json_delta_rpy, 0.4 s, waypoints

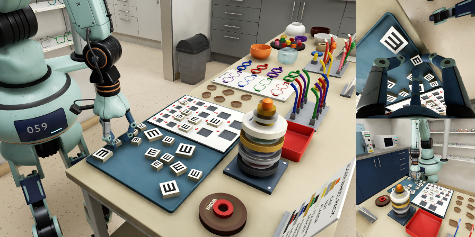R 277 154 26, 0 -1 -100, -69 72 0, 31, tips 0 -24 147, 20 12 146, -20 12 147. Base. Camera 905 -59 485, -70 48 -52, 57 82 -2

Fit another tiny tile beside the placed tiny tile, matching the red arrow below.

{"arm": {"position": {"x": 15.2, "y": 3.5, "z": 0.8}, "rotation": {"roll": 0.0, "pitch": 0.0, "yaw": -0.1}, "thumb": {"thumb_x": 0.0, "thumb_y": -0.2, "thumb_z": 0.1}, "index": {"index_x": 0.2, "index_y": 0.2, "index_z": 0.1}, "middle": {"middle_x": -0.3, "middle_y": 0.3, "middle_z": 0.1}}, "base": {"forward": -0.1, "left": -0.2, "turn_left": 0.0}}
